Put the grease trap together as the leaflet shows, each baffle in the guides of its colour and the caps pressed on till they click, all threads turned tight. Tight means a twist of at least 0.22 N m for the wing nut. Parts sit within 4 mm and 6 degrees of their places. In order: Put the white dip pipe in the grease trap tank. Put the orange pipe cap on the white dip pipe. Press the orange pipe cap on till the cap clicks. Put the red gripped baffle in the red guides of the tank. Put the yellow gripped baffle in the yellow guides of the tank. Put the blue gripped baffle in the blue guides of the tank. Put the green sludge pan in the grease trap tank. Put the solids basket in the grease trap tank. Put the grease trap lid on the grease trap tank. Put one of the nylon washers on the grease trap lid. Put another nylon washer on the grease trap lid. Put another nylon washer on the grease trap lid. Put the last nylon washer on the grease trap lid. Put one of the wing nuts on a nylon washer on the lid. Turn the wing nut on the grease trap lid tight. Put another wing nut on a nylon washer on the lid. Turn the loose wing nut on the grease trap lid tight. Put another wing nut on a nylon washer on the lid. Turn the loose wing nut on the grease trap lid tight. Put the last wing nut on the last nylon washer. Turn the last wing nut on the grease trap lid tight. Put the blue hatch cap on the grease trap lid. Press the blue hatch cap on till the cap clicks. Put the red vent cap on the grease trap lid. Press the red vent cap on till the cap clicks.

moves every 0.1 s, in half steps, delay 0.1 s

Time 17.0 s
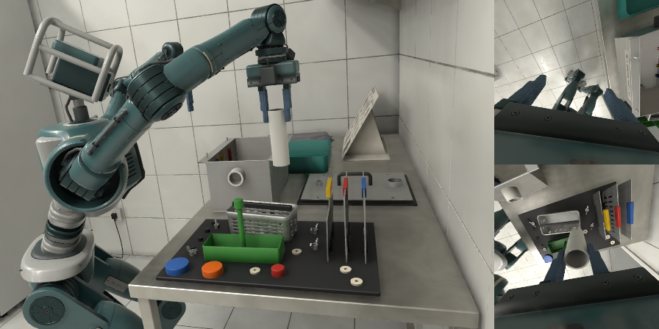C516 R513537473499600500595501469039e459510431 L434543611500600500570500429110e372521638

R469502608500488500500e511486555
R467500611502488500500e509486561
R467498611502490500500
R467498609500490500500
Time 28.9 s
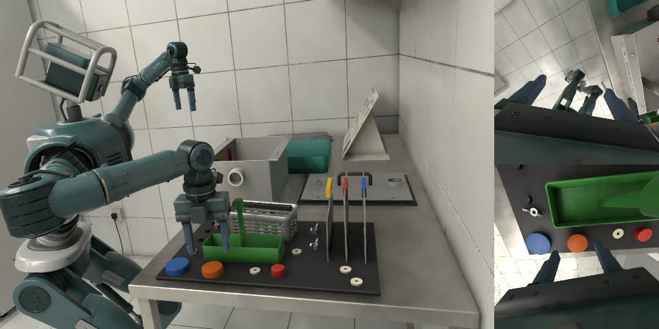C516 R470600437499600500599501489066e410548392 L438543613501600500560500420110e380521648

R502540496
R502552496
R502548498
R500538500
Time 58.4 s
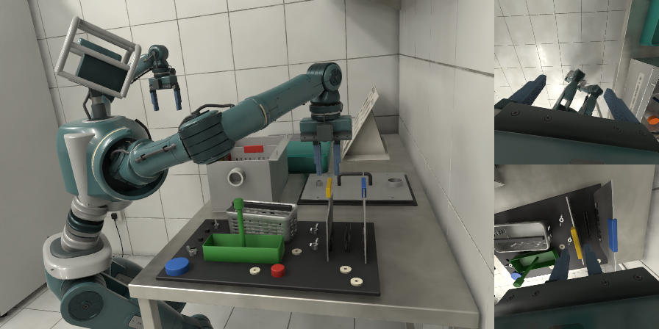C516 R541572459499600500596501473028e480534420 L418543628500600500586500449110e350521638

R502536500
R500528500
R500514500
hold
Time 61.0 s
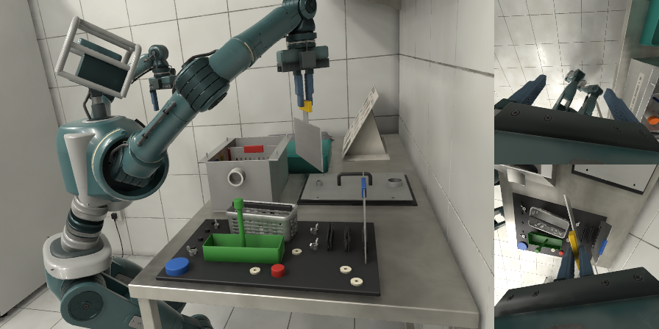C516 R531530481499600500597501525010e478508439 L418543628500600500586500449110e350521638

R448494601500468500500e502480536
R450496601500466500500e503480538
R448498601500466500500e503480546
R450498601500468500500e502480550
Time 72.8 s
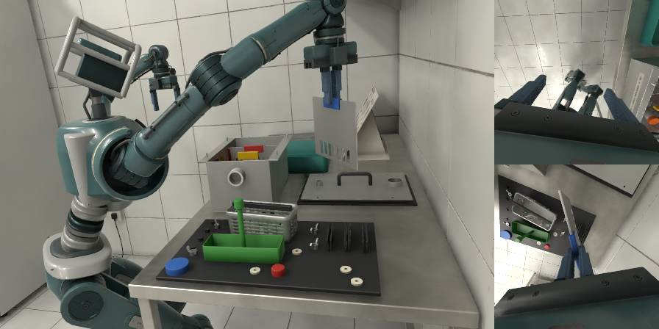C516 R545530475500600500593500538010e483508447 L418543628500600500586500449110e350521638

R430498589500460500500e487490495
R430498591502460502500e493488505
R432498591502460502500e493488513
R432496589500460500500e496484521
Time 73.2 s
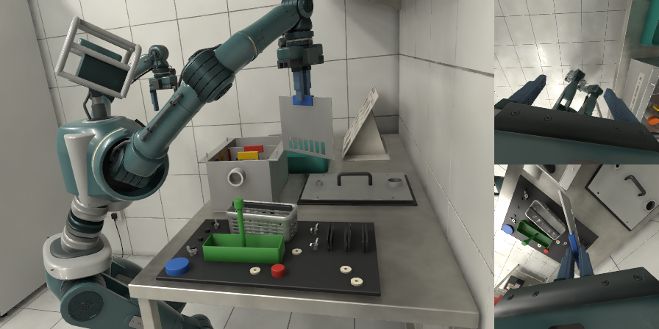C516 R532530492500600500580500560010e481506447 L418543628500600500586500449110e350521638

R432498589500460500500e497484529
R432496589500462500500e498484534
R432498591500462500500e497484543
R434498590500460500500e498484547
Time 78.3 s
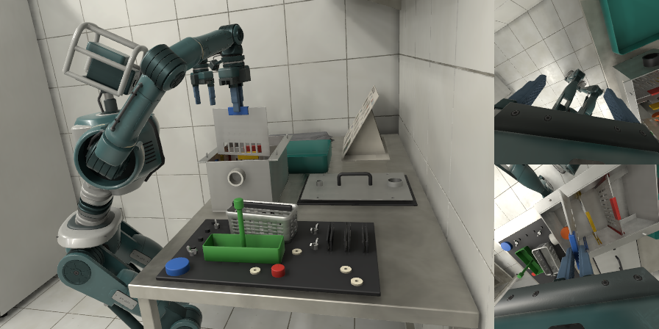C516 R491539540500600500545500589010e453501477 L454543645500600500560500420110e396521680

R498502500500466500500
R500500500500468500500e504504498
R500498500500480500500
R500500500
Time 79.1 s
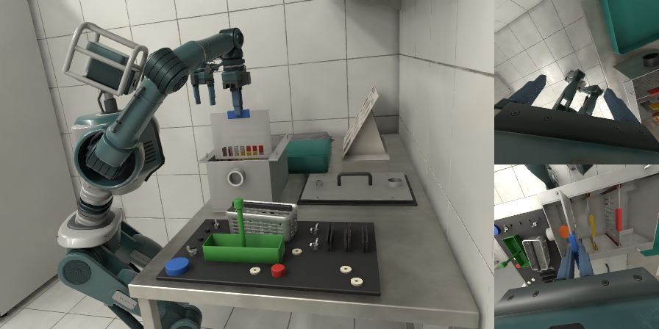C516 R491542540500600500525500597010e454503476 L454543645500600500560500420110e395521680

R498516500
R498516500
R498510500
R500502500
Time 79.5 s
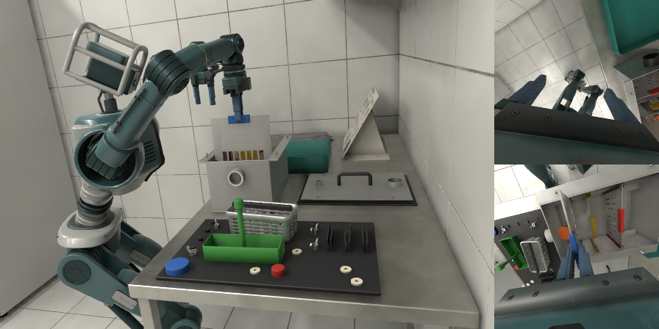C516 R491546540500600500525500597010e455504475 L454543645500600500560500420110e395521680

hold
hold
R500530500
R500566500e510518487
R500586500e514524486
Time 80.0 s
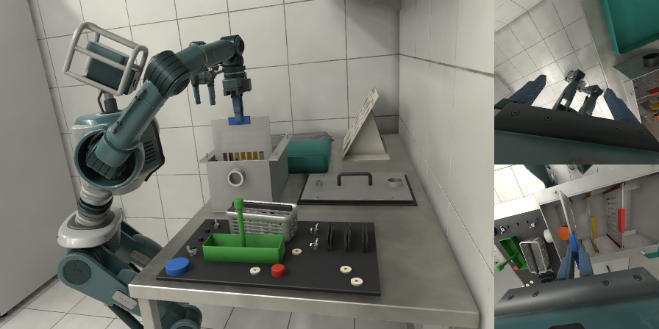C516 R491551540500600500525500597010e456506474 L453543645501600500560500420110e395521680

R498582500e515524488
R498582500e517524492
R500580498e517524494
R500564500e514520496
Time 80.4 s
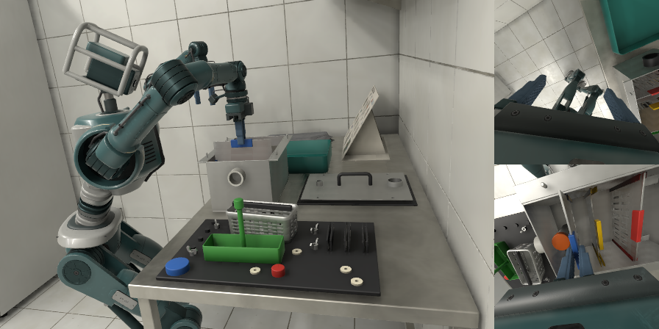C516 R491567540500600500525500597010e459510472 L454543645500600500560500420110e396521680

R498546500e510516499
R498526500e506510499
R498516500500498500510e502504500
R500506500500500500508
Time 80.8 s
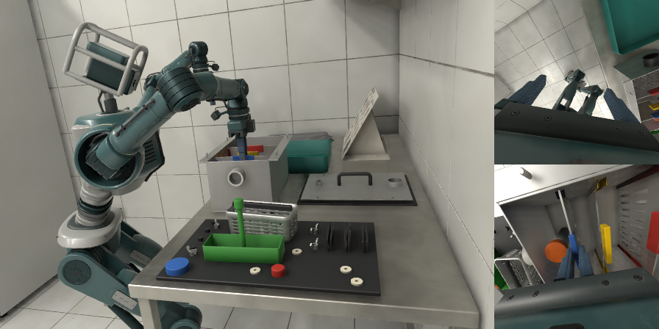C516 R491578540500600500525500597010e461514471 L454543645500600500560500420110e396521680

hold
hold
hold
hold
R500474498
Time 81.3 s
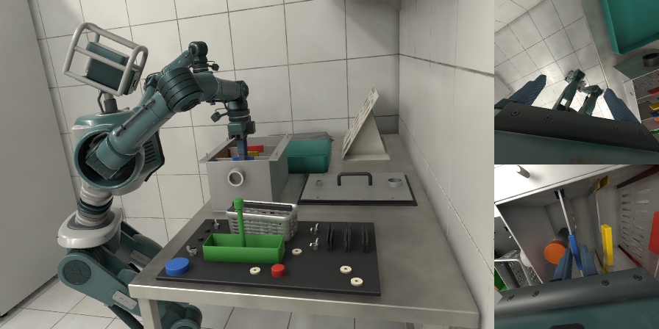C516 R491579540500600500525500597018e461514472 L454543645501600500560500420110e396521680

R501446492500502500522
R499432460500520500500
R497438422500540500500e455482441
R497462390500552500500e446496416
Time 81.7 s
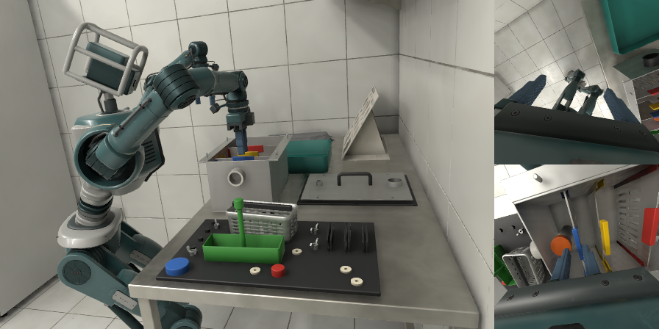C516 R491570537500600500530500595028e458511469 L454543645500600500560500420110e396521680

R497488373500556500500e442512406
R498504367500556502500e440526406
R496506366500556502500e439536411
R496504368498554500500e440542419
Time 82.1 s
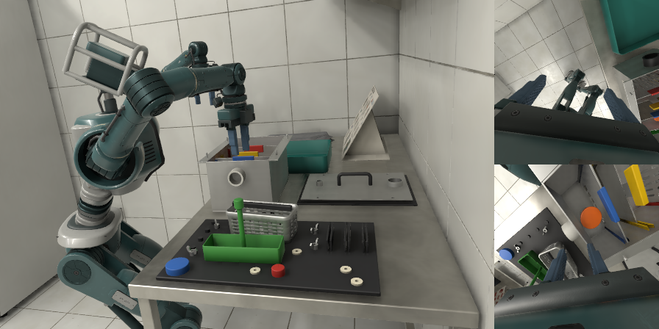C516 R490566509499600501568500573040e443515446 L454543645500600500560500420110e396521680

R496506368498554500500
R498506367498554500500e448566432
R498506367498556500500
R498504365498556500500
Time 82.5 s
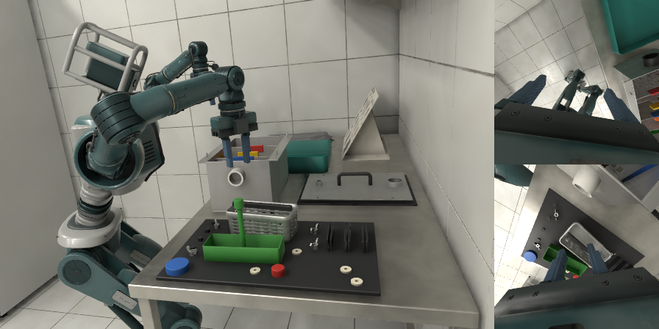C516 R489567484499600501589500546040e434524434 L454543645501600500560500420110e396521680

R499504371498554500500
R499504391498544500500
R498502420498532500500
R500500452498520500500
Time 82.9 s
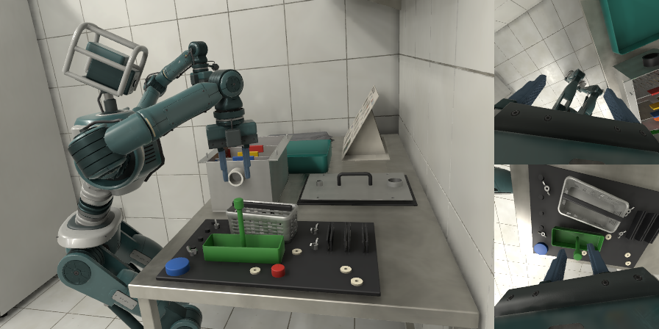C516 R488568459499600501599501511040e425537426 L454543644501600500560500420110e396521680

R501500474498512500500
R501500488
hold
hold
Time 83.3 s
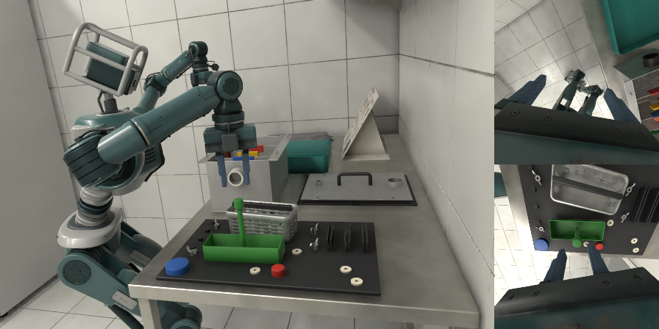C516 R488568451499600500600501500040e423539425 L454543645501600500560500420110e396521680

hold
R502518498
R502538496500502498500
R500550496
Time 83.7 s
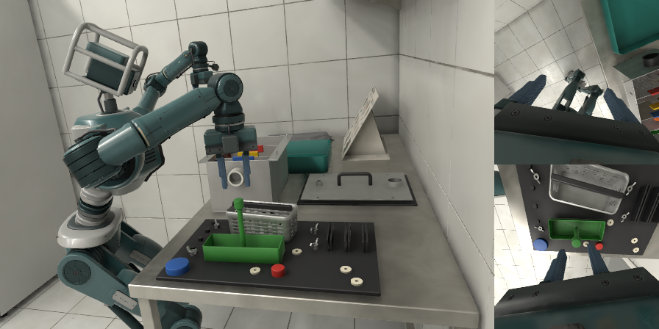C516 R488570451499600500600501500040e423540424 L454543645501600500560500420110e396521680

R500548498
R500548498
R500548498
R500538500
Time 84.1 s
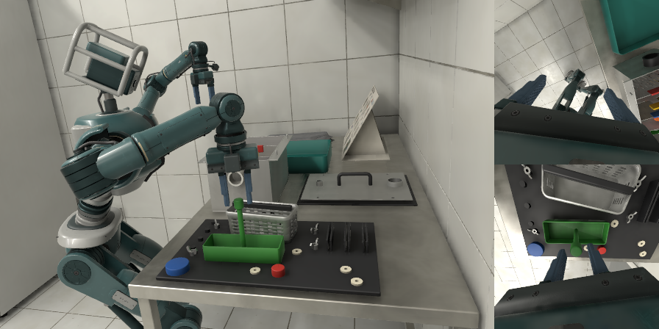C516 R488582450499600500600501500040e421546423 L454543645500600500560500420110e396521680

R500526500
R500514500
hold
hold
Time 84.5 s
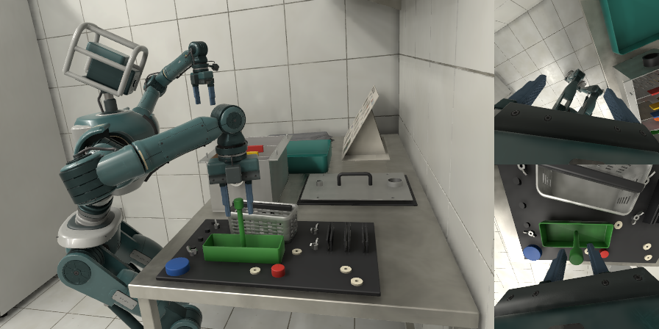C516 R488586450500600500600500500040e421547422 L454543645500600500560500420110e396521680

R500500500500500500460
hold
hold
hold
hold
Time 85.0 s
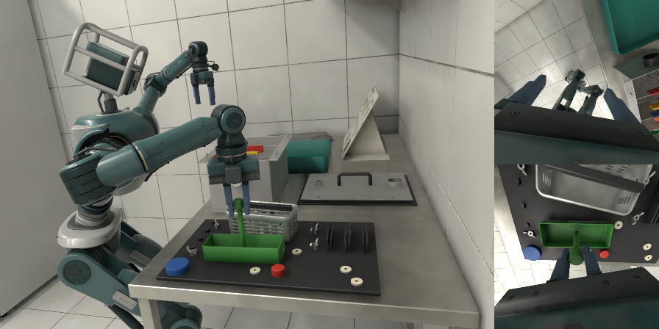C516 R488586450500600500600500500022e421547422 L454543645500600500560500420110e396521680

hold
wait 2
R500476500
R500450500
R500418502
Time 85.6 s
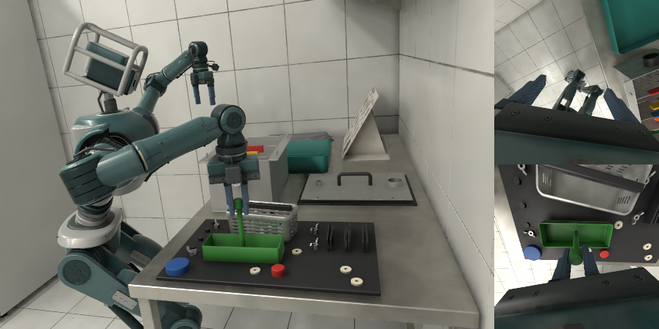C516 R488583450500600500600500500021e421546423 L454543644500600500560500420110e396521680

R500396502
R500384504
R501384506e519432522
R502388516e508412529
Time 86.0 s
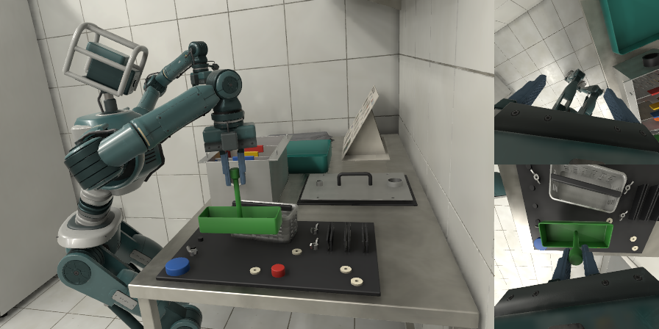C516 R488564451499600500600501500021e424539425 L454543645500600500560500420110e396521680

R502390530e505400540
R502402552498500500500e510408547
R505418572e516420550
R507440592e526440549
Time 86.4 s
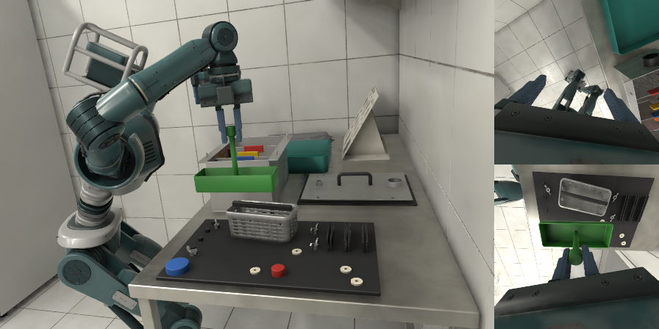C516 R489542457500600500600500500021e426520433 L454543645500600500560500420110e396521680

R508460604e534456546
R509480610e534464546
R510490614e532464551
R508498616502498500500e531464555
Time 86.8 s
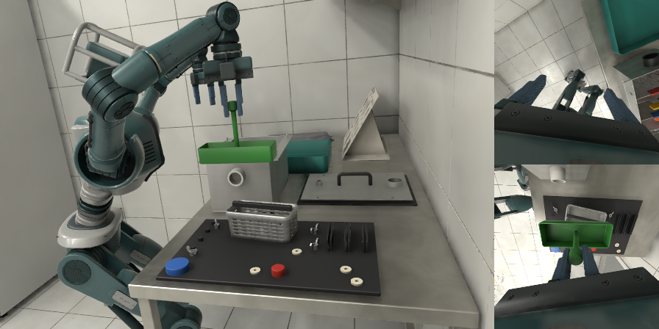C516 R491532478499600499600501500021e433510443 L454543645501600500560500420110e396521680

R508500616e531466559
R508502614e532468563
R508500614e532470569
R508500614e531472575
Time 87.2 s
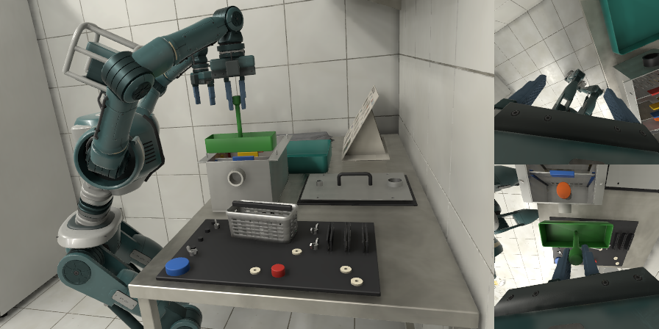C516 R492532502499600500600501501021e439502455 L454543645500600500560500420110e396521680

R510500614e530476581
R509500612e526478585
R508500614e523478592
R508500614e522484596
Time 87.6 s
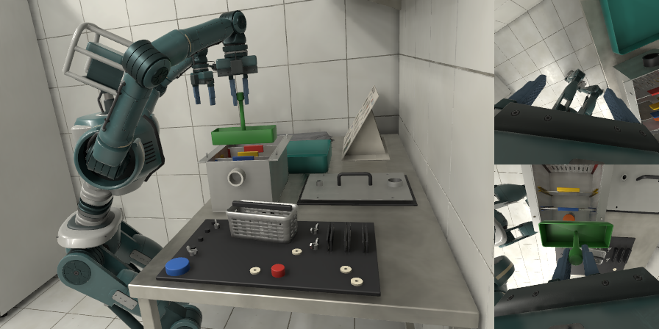C516 R494532526499600500600501501021e446497472 L454543645500600500560500420110e396521680

R508504614e522494598
R510510614e522504598
R507514608
R504520586
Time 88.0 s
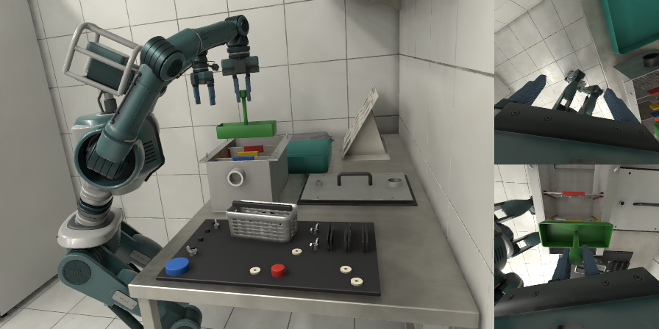C516 R496533553500600500600500501021e451496498 L454543645500600500560500420110e396521680

R503524560500498500500
R504520532
R501514512
hold
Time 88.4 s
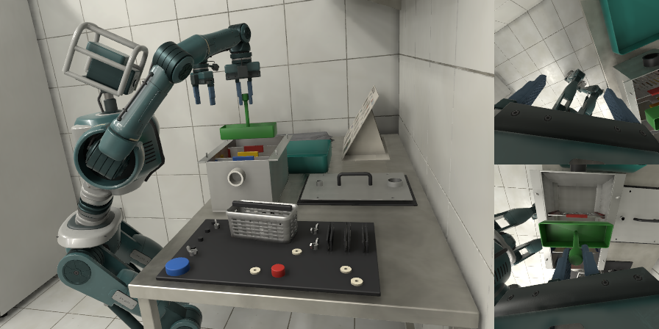C516 R497538564500600500600500502021e453498505 L454543645500600500560500420110e396521680

hold
hold
hold
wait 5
R500510498
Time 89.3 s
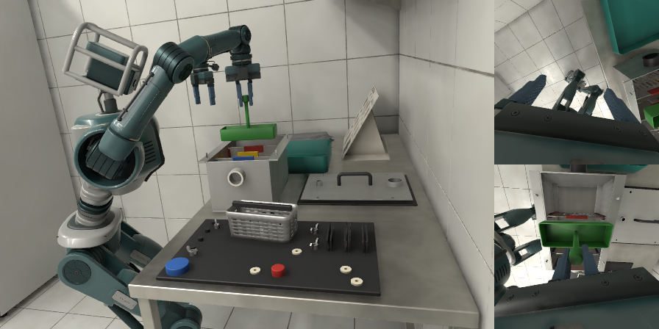C516 R497538564500600500600500502021e453498504 L454543645500600500560500420110e395521680

R500520496498500498500
R502524496
R500522498
R500522500
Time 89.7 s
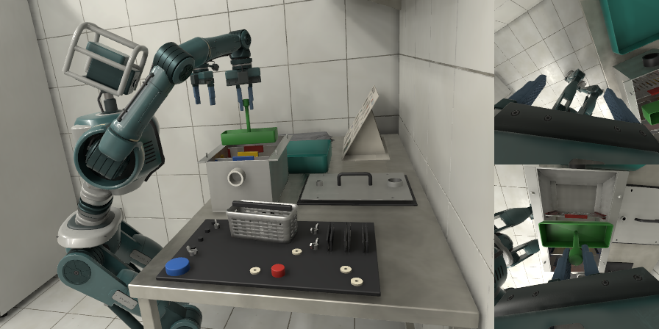C516 R497543563500600499600500502021e454499503 L454543645500600500560500420110e395521680

R500522500
R500520500
R500520500
R500522500
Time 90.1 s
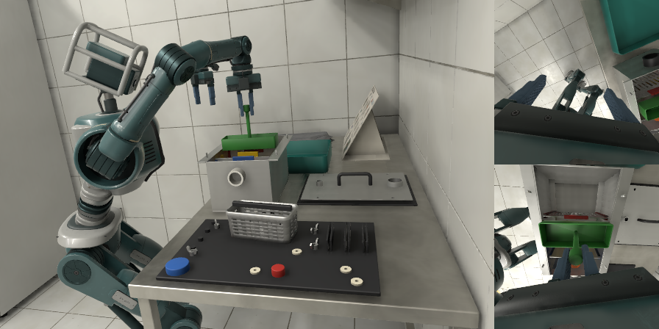C516 R497547563500600499600500502021e455500501 L454543645500600500560500420110e395521680

R500524500e500500496
R500528500e502502496
R500528500e503504496
R500520500e503504496
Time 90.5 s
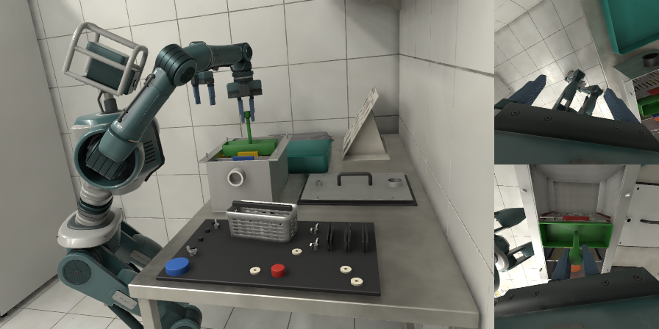C516 R497553563500600499600500502021e456500501 L454543645501600500560500420110e395521680

R500508500e500502498
hold
R500498500500498500500
R500498500
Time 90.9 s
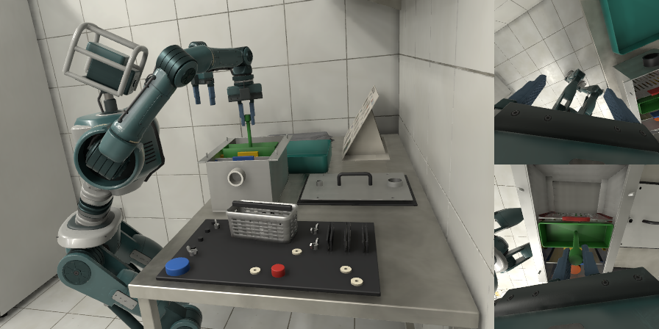C516 R497554563500600499600500502021e456501500 L454543645500600500560500420110e396521680

hold
R500506500
R500534500
R500564500
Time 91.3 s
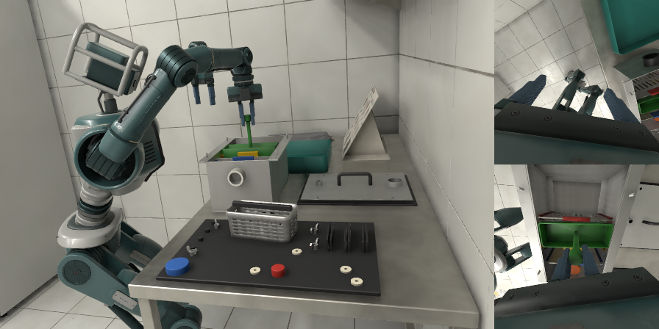C516 R497555563501600499600499502021e456501500 L454543645501600500560500420110e396521680

R500582500
R500584500e518518496
R498582500e516518500
R498580500e516520502
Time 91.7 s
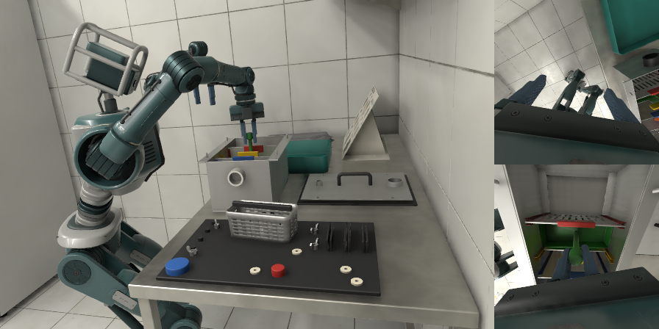C516 R497574563501600499600499502021e460505499 L454543645501600500560500420110e396521680

R500566500e515520504
R500550500e512516503
R500528500e508510501
R500516500500500500510e504504502
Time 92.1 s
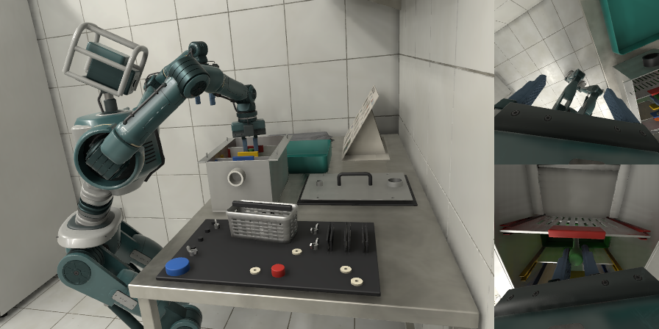C516 R497585563501600499600499502021e463508500 L454543645500600500560500420110e396521680

R500506500500500500509
hold
hold
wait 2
R500498500500500500470
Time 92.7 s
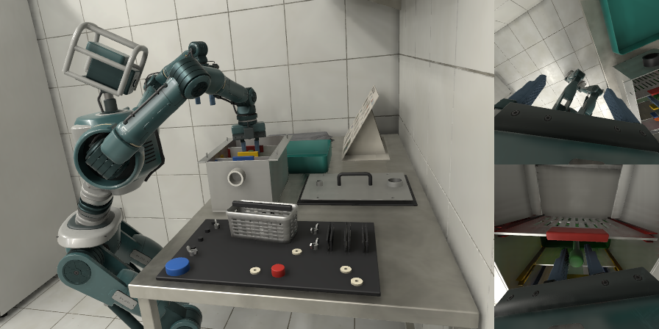C516 R497586563501600499600500502030e463509500 L454543645500600500560500420110e395521680

hold
hold
hold
R500498500
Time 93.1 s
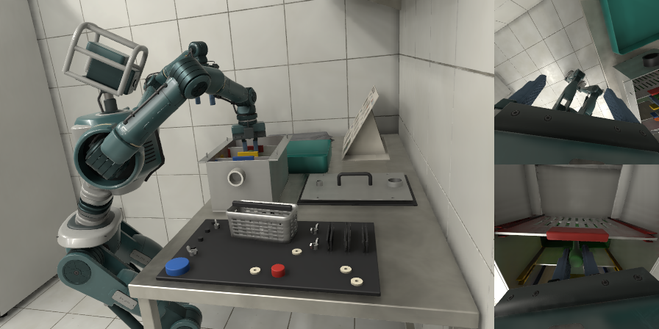C516 R497586563500600499600500502021e463509500 L454543645500600500560500420110e395521680

R502494500
R500492498
R499494494
R497500492
R500506496
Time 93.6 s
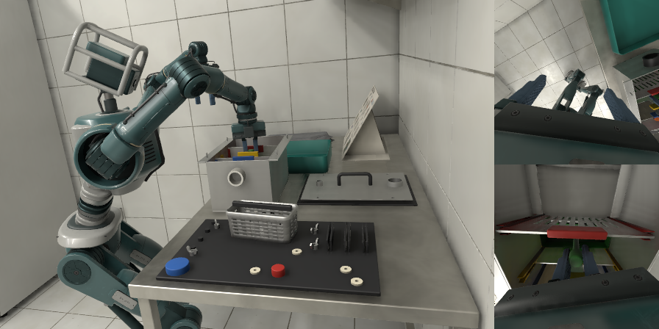C516 R497585563501600499600500502021e463508500 L454543645500600500560500420110e395521680

R500506500500500500510
R500504500500500500509
hold
hold
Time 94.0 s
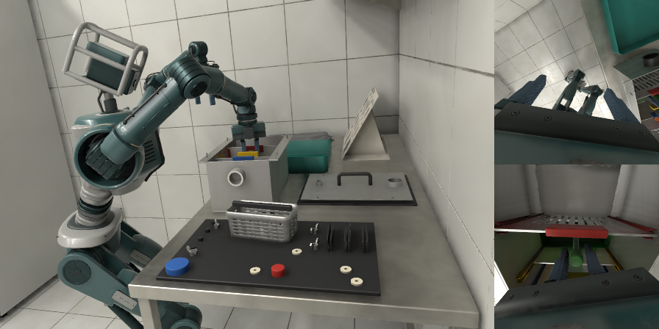C516 R497586562501600499600499502030e463509499 L454543645501600500560500420110e395521680

hold
hold
R500474500
R500444498500502500500
R500414484500518500500
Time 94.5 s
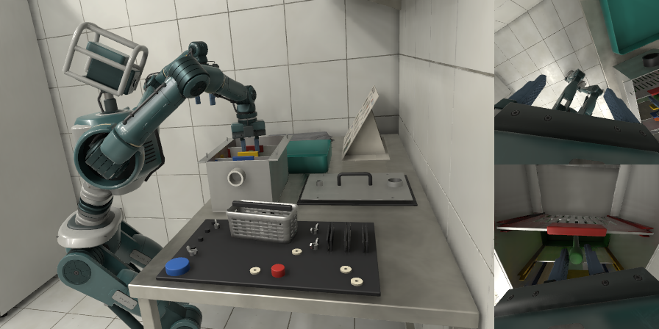C516 R497583562501600499600499502030e463508499 L454543645500600500560500420110e395521680

R502404464500538500500e464460472
R505428425500558500500e459462446
R507466392500570500500e471482413
R507494374500576502500e483506389
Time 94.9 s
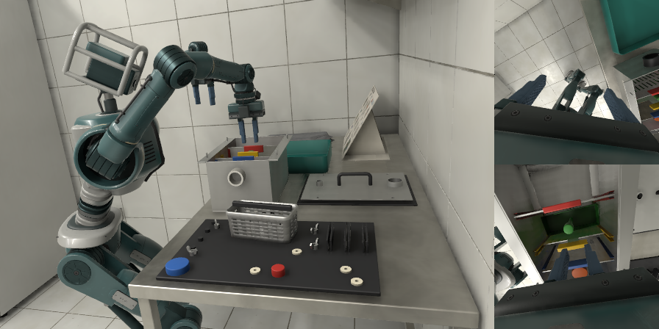C516 R498566548500600499594499465030e455500487 L453543645500600500560500420110e396521680

R507500372502578500500e486522385
R507502372500578500500e482532387
R509500372500578500500e477540392
R509502372500578500500e474546398
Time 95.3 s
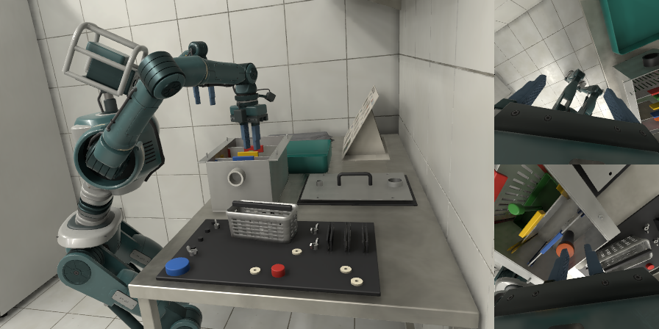C516 R499567521500600500561500420030e451507463 L454543645501600500560500420110e395521680

R509502374500578500500e472554405
R509506374498578500500e466548417
R507514374498578500500e465554424
R508532378498578500500e464556432
